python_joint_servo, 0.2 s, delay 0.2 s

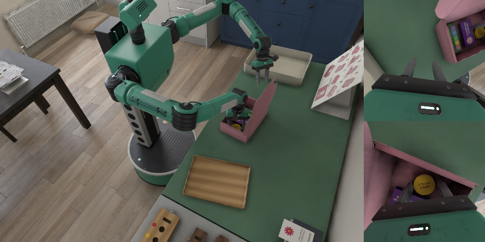R joints 95 11 -114 86 -91 77 -37, 606 -26 19, 7 -20 -98, -92 -38 1, 64. L joints 104 54 -112 98 103 -57 -1, 647 280 125, 21 -30 -93, -65 -75 10, 45. Torso joints 579. Base. Camera 839 -851 1135, -37 52 -77, 88 46 -11
right.servo_j([1.652, 0.193, -1.983, 1.501, -1.590, 1.349, -0.654])
right.gripper.move(0.064)
left.servo_j([1.819, 0.951, -1.958, 1.707, 1.794, -1.003, -0.023])
left.gripper.move(0.045)
torso.move(0.579)
base.move(0.000, 0.000, 0.000)

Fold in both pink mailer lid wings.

right.servo_j([1.711, 0.213, -1.955, 1.539, -1.548, 1.388, -0.654])
left.servo_j([1.795, 0.941, -1.910, 1.651, 1.869, -1.021, -0.201])
